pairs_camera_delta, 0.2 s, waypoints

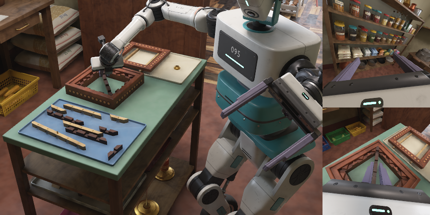R -252 -152 1812, -21 23 95, 96 -15 24, 20. L 179 64 843, -82 51 -25, -57 -76 32, 128. Base. Camera 967, 1 -82 -57

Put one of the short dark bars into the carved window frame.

R: position x=+0 y=-19 z=-13 rotation rx=-0.6 ry=+0.1 rz=-0.1 | L: position x=+1 y=+1 z=+0 | base forward=+0 left=+0 turn_left=+0.0
